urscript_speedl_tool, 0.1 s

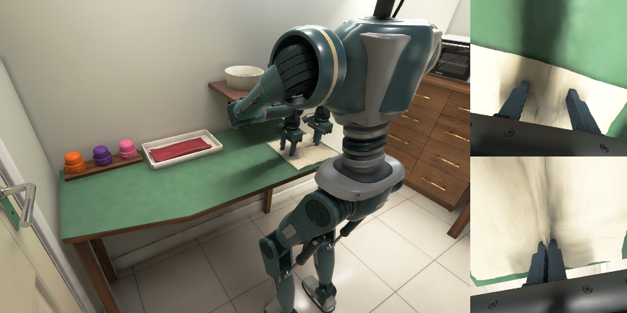R 404 620 1076, 0 100 -1, -49 0 87, 2. L 249 620 991, -2 100 0, -50 -1 86, 52. Base. Camera 1374, 1 55 84, 100 -2 0

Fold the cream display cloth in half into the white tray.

speedl(in_tool([0.000, 0.000, 0.000, 0.00, 0.00, 0.00]), a=5) # right
rq_move(243) # right
speedl(in_tool([0.000, 0.000, 0.000, 0.00, 0.00, 0.00]), a=5) # left
rq_move(141) # left
set_base([0.000, 0.000, 0.00])
